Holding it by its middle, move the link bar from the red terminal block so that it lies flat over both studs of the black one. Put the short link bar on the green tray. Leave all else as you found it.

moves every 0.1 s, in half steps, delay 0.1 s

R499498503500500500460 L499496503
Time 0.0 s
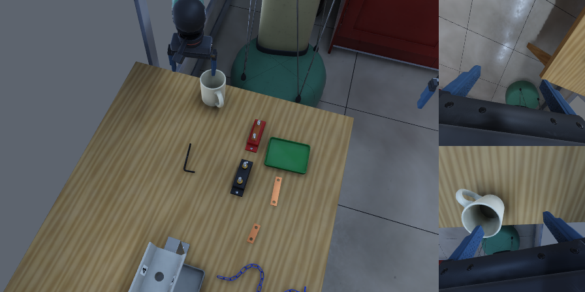C559 R482723451500600500401500515110e475714569 L645699398500600500401500515110e720662498

R505498496500500500460
R515496489500502500460
R532494475500504500460e516494461
R547492459500506500472e523490444
R561490444500506500500e535490429 L499496503
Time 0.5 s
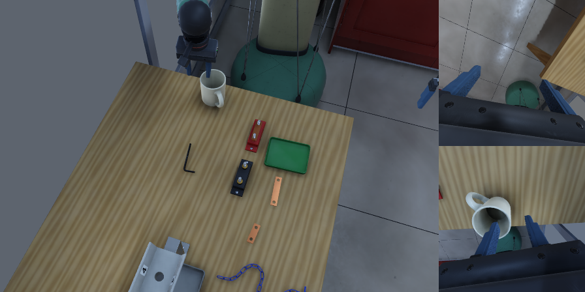C559 R487723446500600500401499517041e477713566 L645699398500600500401500515110e720662498

R570490438499508498500e548490425
R575488435497508499500
R577488434498508501500
R576494437500508500500
R574502437500508500500
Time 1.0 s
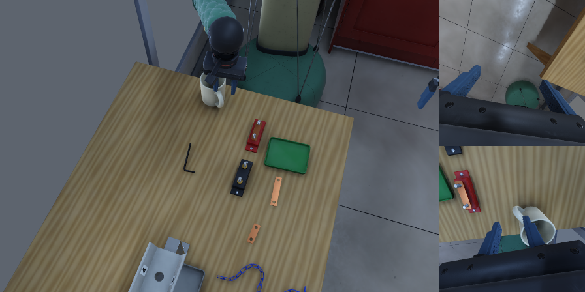C559 R507721429500600500403499524041e489711548 L645700398500600500401500515110e720662498

R571514436497508499500 L497496503
R568528439497508499500
R561542448500508500500
R549552458500506500500
R532550475497504499500
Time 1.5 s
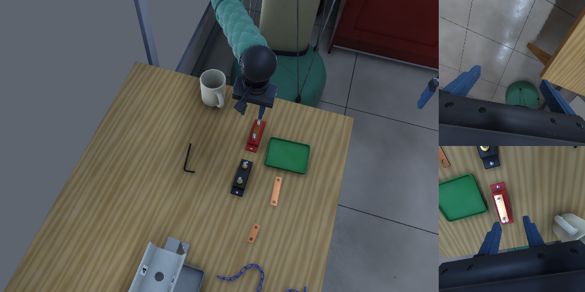C559 R525729412500600501405499531041e504707534 L645700398500600500401500515110e720662498

R513538489
R502524499
hold
hold
R499498503
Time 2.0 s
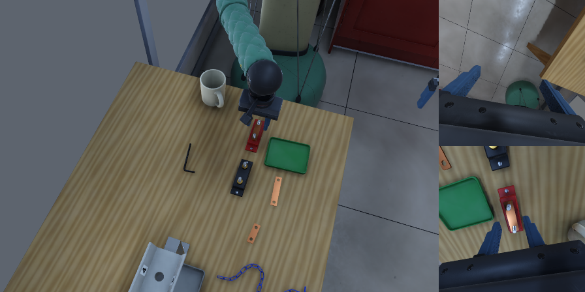C559 R528736409500600500405500532041e508707532 L645699398500600500401500515110e720662498

hold
hold
R499496503 L499496503
R497494503
hold
hold
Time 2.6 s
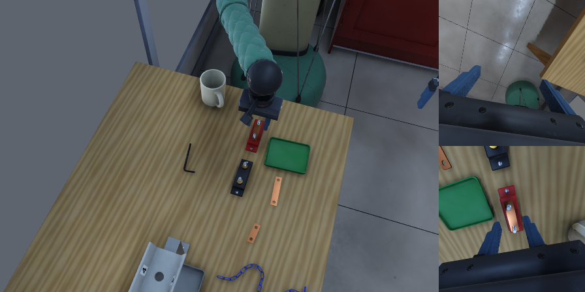C559 R528736409500600500405500532041e508707533 L645699398500600500401500515110e720662498

R499498503
R499504503
R499514503
R499524503
R499530503
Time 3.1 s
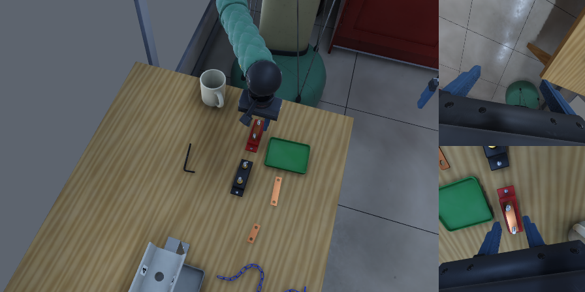C559 R528738409500600500405500532041e508707533 L645699398500600500401500515110e720662498

R499526503
R499518503
R499508503
hold
hold
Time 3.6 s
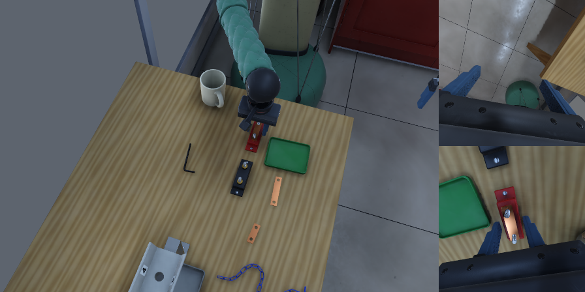C559 R528744409500600500405500532041e508708534 L645699398500600500401500515110e720662498

R499496503500500500460
hold
hold
hold
hold
hold
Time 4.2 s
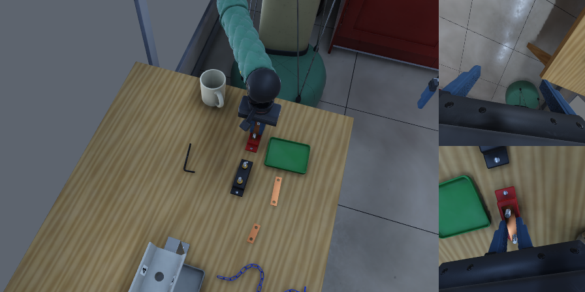C559 R529744409500600500405500532017e508708534 L645699398500600500401500515110e720662498

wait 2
R498488501
R499476503
R497468503
R496464501
R492456490
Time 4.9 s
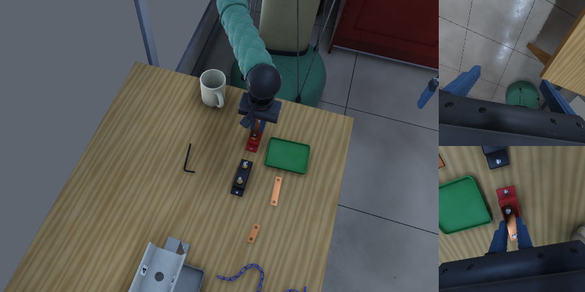C559 R529740409500600500405500532017e508707534 L645699398500600500401500515110e720662498

R489450472
R479466444
R469482415
R465492402
R465496402
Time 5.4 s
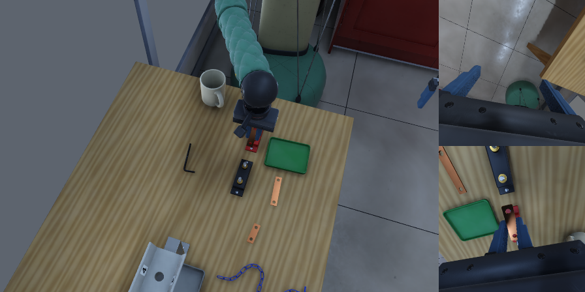C559 R523732395500600501405500532017e508699521 L645699398500600500401500515110e720662498

R465500408
R468506422
R480512452
R491518480
R495514497
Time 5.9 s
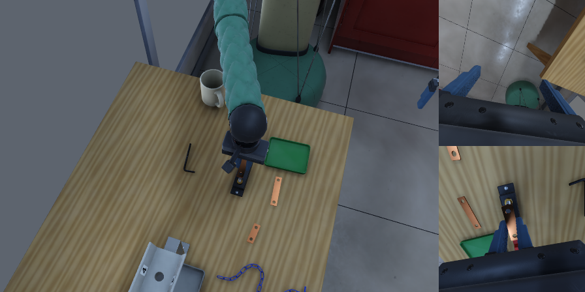C559 R516735374500600501405500532017e508681502 L645700398500600500401500515110e720662498

hold
hold
hold
R501504502
R501512502
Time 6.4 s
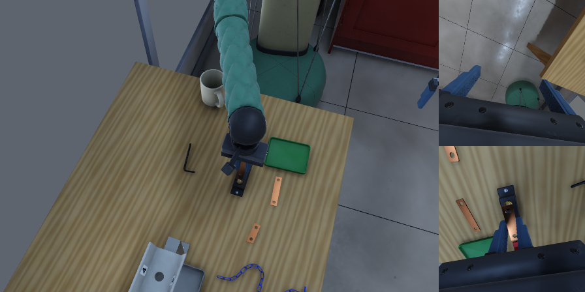C559 R516737374500600500405500532017e509681502 L645699398500600500401500515110e720662499

R499512503
R499508503
R499510504
R499514504
R499522503
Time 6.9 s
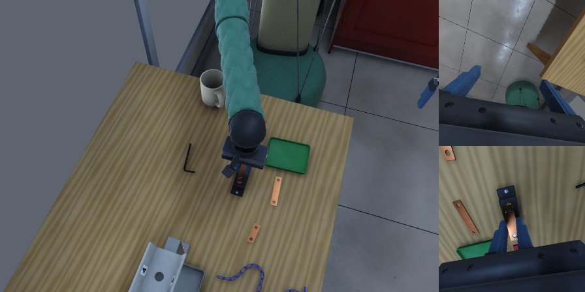C559 R516740374500600500405500532017e509681502 L645699398500600500401500515110e720662498

R499520503
R499510503
R499500503
hold
hold
R497498503500500500519
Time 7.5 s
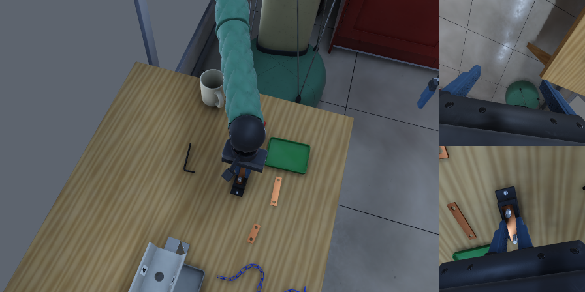C559 R516744374500600500405500532017e510681501 L645699398500600500401500515110e720662498

hold
hold
hold
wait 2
R499496504
R499494504
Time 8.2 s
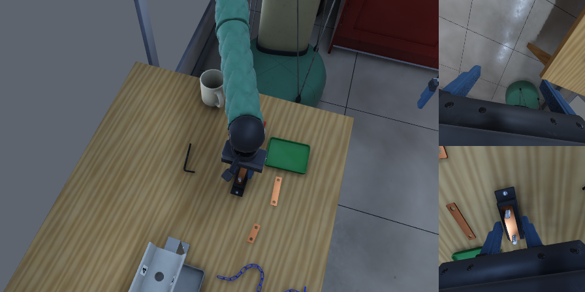C559 R516744374500600500405500532036e510681501 L645699398500600500401500515110e720662498

R499488503
R499480503
R499466503
R499452496498502501504
R504440463485504505500
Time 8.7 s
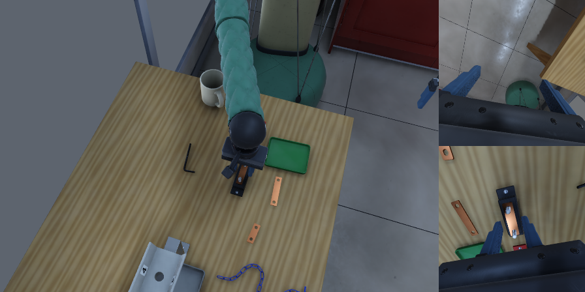C559 R516739374500600500405500532036e509681502 L645700398500600500401500515110e720662498

R509432427473506509500
R512426410468506511500
R511426408465508514500
R511426408465508514500
R510424410465508514500
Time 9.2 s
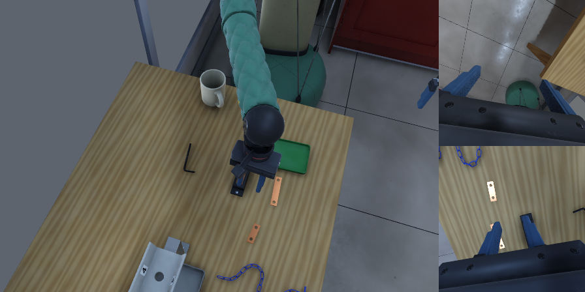C559 R519721352489596475408500538040e512673495 L645700398500600500401500515110e720662498

R508426417467508515500
R509432425471506514500
R506446443476504510500
R503464465484502508500
R500482487
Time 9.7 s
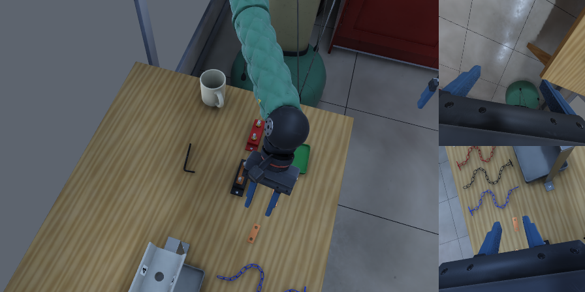C559 R521705332477585453410500544040e517659486 L645700398500600500401500515110e720662498

R499490498 L497496503
hold
R499494504
hold
R499502504e510470480 L499502503e486508490
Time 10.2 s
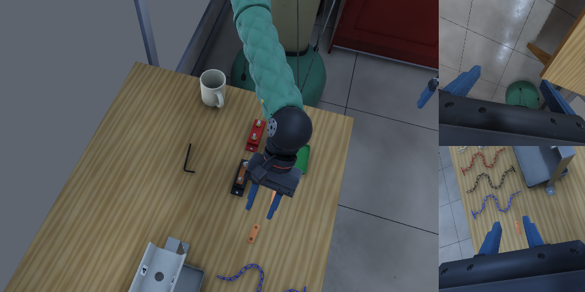C559 R522704330476584451410500544040e518658485 L645700398500600500401500515110e720662498

R499514504e510480480 L499514503e486520490
R496528506e514494480 L499528503e486534490
R497540503e519504481 L499540503e485544492
R499548504e519508481 L499548503e485550492
R499548504e519508481 L498548501e485548492
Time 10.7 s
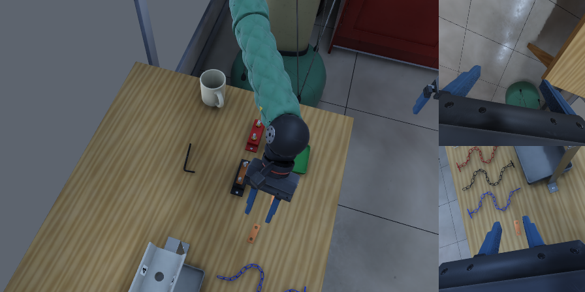C559 R522712330476584451410500544040e518663485 L645708398500600500401500515110e720669499

R497542505e517508482 L499542503e486546490
R497540505e516508480 L499540503e486546490
R497538505e516508480 L499538503e486546490
R499538504e516508480 L497538503e486546490
R499540504e517508482 L499540503e487548492
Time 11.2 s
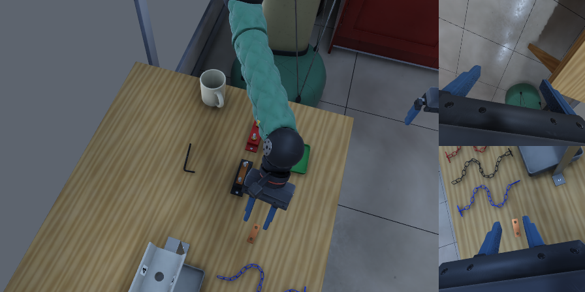C559 R522725331476584451410500544040e518675485 L645720398500600500401500515110e720681499

R499542504e517508482 L499542503e487548492
R499540504e517508482 L499540503e487546492
R499534503e517508482 L499536503e486544490
R497538505e515508482 L499538503e486546490
R497538505e515508482 L499538503e487544492
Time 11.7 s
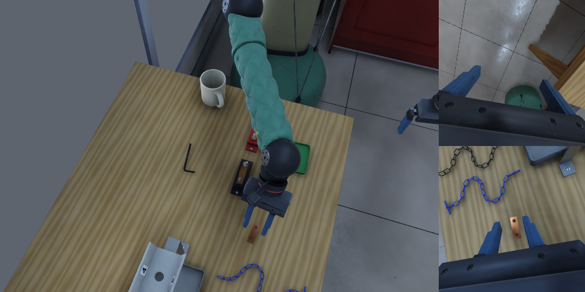C559 R522737330476584451410500544040e518687484 L645732398500600500401500515110e720693499

R497530505e515510482 L499530503e488542489
R499514504e513500483 L499516503e488532489
R499502504
hold
hold
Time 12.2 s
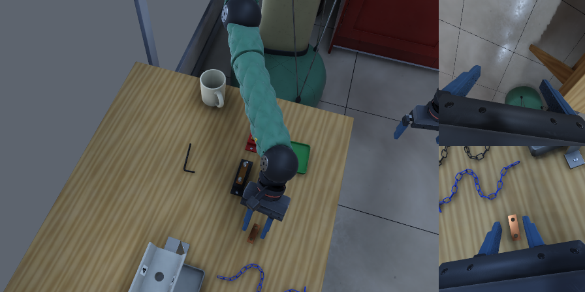C559 R522743330476584451410500544040e518696485 L645738398500600500401500515110e720701498

hold
R499498503 L498498501
R499500503
R499508504
R499518504
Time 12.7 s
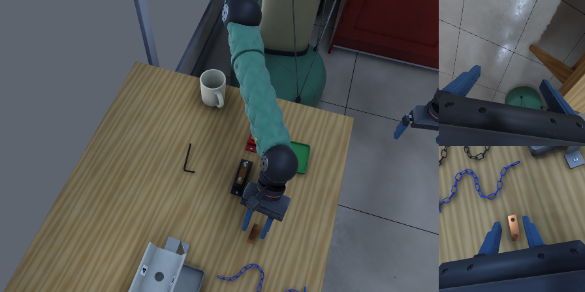C559 R522743330476584451410500544040e518695484 L645738398500600500401500515110e720701498

R499526504
R499524504
R497518505
R499506504
R497502505
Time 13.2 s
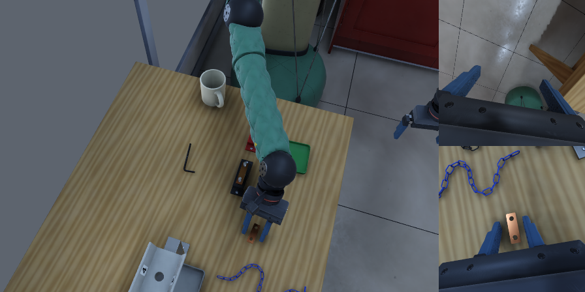C559 R522749330476584451410500543040e519695484 L645738398500600500401500515110e720701498

R497502505499502498500
hold
R498502507500500500460
hold
hold
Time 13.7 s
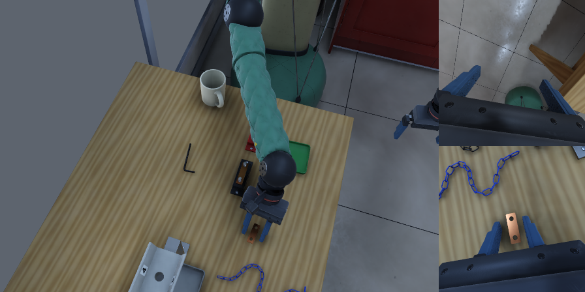C559 R522749330476583451410500544040e519695484 L645738398500600500401500515110e720701498

hold
R499502504
hold
hold
hold
R499488504
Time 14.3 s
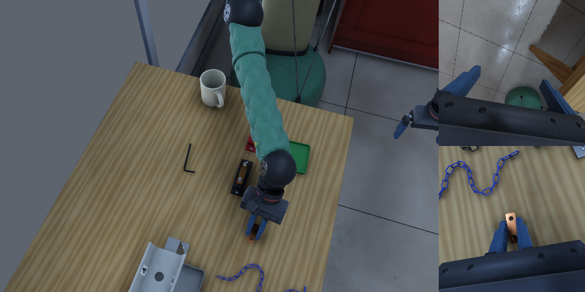C559 R522749330476584451410500544017e519695484 L645738398500600500401500515110e720701498

R501474510
R511460528
R524458553
R534470577
R541486590
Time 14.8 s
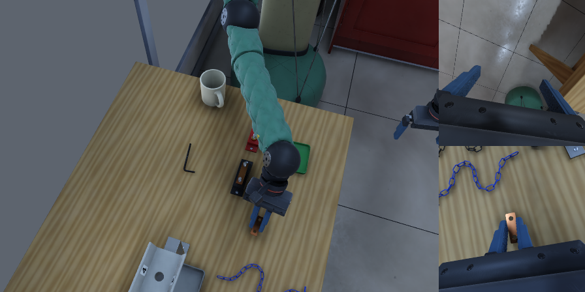C559 R525744336476584451410500544017e517704489 L645738398500600500401500515110e720701498

R544496593
R545498595
R544500593e502556550
R544500593e502552550
R543498597e506550551
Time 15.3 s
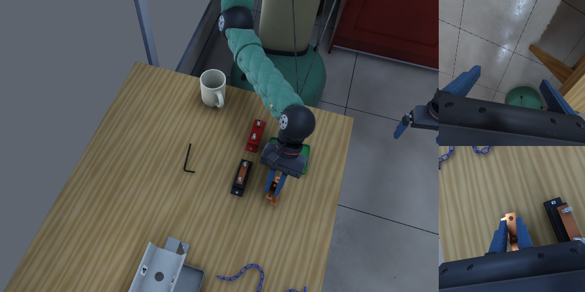C559 R537742361476584450410501544017e515726507 L645738398500600500401500515110e720701498

R542496593e510544549
R542498587
R536502576
R527506554
R515510533
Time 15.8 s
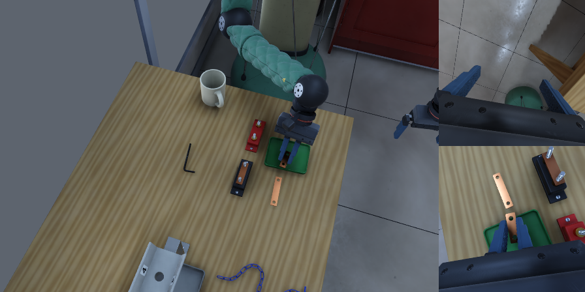C559 R548742385476584450410501544017e516739522 L645738398500600500401500515110e720701498

R505506515
hold
R499496503
hold
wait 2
R499504503
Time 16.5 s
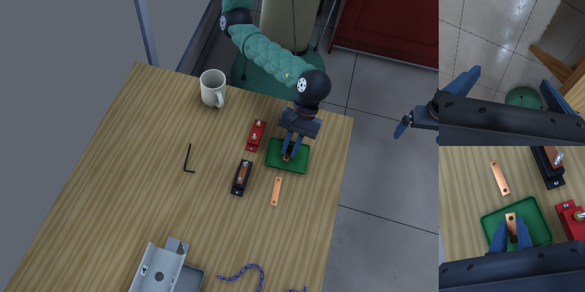C559 R550744389476584451410500544017e517742526 L645738398500600500401500515110e720701498

R499512503
R499518503
R497516503
R497508503
R499500503
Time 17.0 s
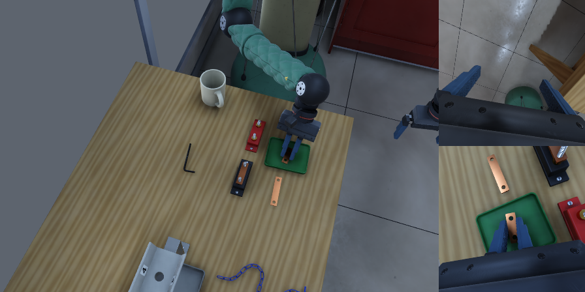C559 R550748389476584451410500544017e517742527 L645738398500600500401500515110e720701498

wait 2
R499498503500500500528
hold
R499496503
hold
R499494503
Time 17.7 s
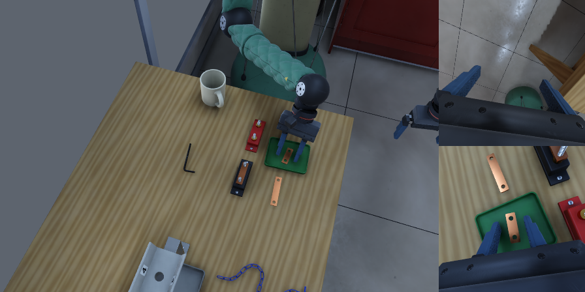C559 R550748389476584451410500544045e517743527 L645738398500600500401500515110e720701498

R499484503
R499468503
R499444503
R498424501e499476466
R498412501e500472462
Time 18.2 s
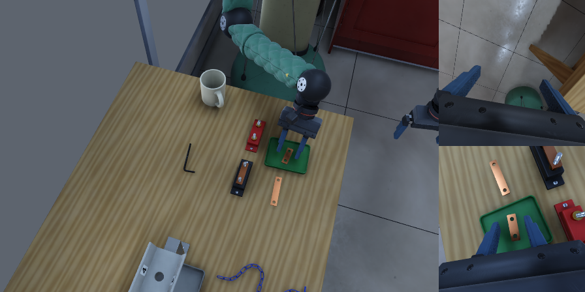C559 R550742389476584451410500544045e517741525 L645738398500600500401500515110e720701498

R499416503e504472463
R499434503
R498458501
R498478501
hold
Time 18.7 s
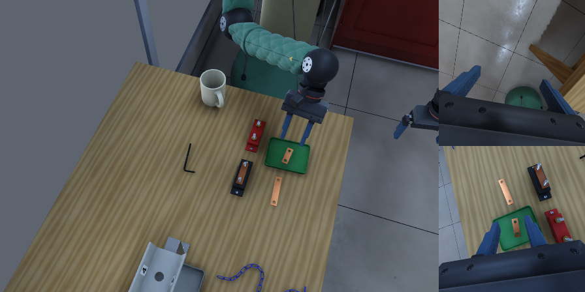C559 R550724389476584451410500544045e517736518 L645738398500600500401500515110e720701498

hold
hold
hold
hold
hold
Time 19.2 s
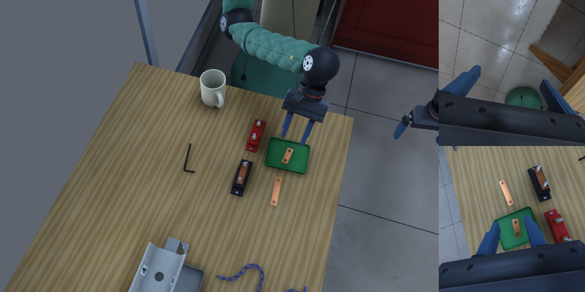C559 R550723389476584451410500544045e517736518 L645738398500600500401500515110e720701498

hold
hold
hold
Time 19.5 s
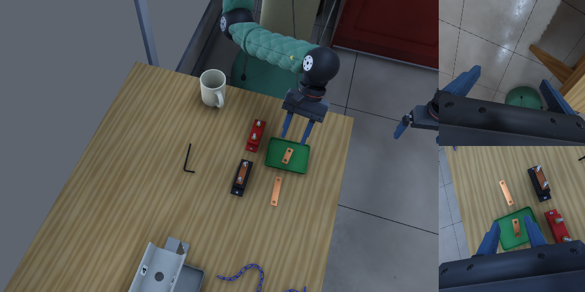C559 R550723389476584451410500544045e517736518 L645738398500600500401500515110e720701498

hold
hold
hold
hold
hold
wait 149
done
